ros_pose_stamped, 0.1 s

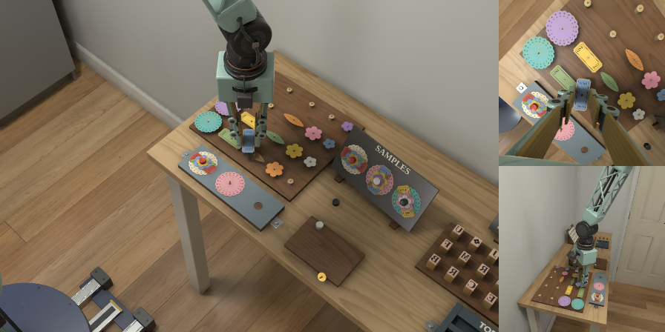R 729 -296 66, 2 0 -100, 63 -78 1, 29. Base. Camera 76 -903 1185, 43 40 -81, 67 -74 -1
pose: {position: {x: 0.7287, y: -0.2961, z: 0.0659}, orientation: {x: 0.943, y: 0.332, z: 0.008, w: 0.003}}
gripper: {position: 0.0294}
base: {forward: 0.0000, left: 0.0000, turn_left: 0.000}

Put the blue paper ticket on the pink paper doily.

pose: {position: {x: 0.6921, y: -0.3088, z: 0.0661}, orientation: {x: 0.976, y: 0.216, z: 0.001, w: 0.000}}
gripper: {position: 0.0257}
base: {forward: -0.0001, left: 0.0000, turn_left: 0.000}
